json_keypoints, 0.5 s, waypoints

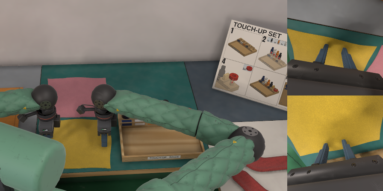R 660 -235 841, 0 0 -100, 100 -5 0, 39. L 669 -34 842, 0 0 -100, 100 -5 0, 39. Base. Camera -585 -182 2127, 75 -11 -65, -11 -99 5
{"right": {"points": [659.5, -235.0, 961.1, 630.4, -233.4, 841.0, 689.0, -236.3, 841.1]}, "left": {"points": [668.2, -33.7, 962.2, 698.0, -35.2, 842.3, 639.1, -32.1, 842.1]}, "base": [0.0, 0.0, 0.000]}

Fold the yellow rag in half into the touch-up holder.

{"right": {"points": [659.6, -233.7, 951.1, 630.6, -231.8, 831.0, 689.2, -233.9, 831.1]}, "left": {"points": [665.9, -33.5, 950.2, 694.5, -35.0, 830.4, 638.6, -31.8, 830.1]}}
